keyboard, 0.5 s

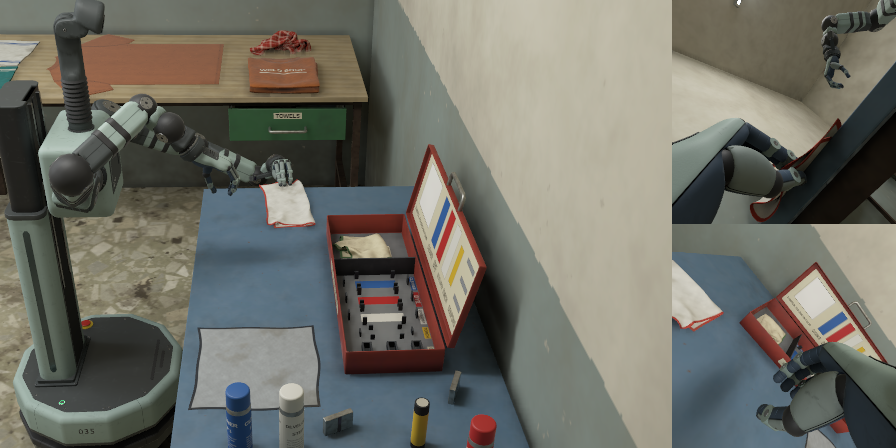R -250 922 1683, 8 100 2, 99 -8 8, 27, tips 13 20 104, 17 59 105, 3 59 105, -11 59 102. L -130 1125 2090, 21 31 -93, -6 95 30, 0, tips 13 -31 105, 19 -42 106, 7 -42 107, -11 -39 103. Base. Camera 1132, 1 52 86, 100 -3 0

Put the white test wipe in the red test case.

R> x1 L> a1 r25 s8 i5 j1
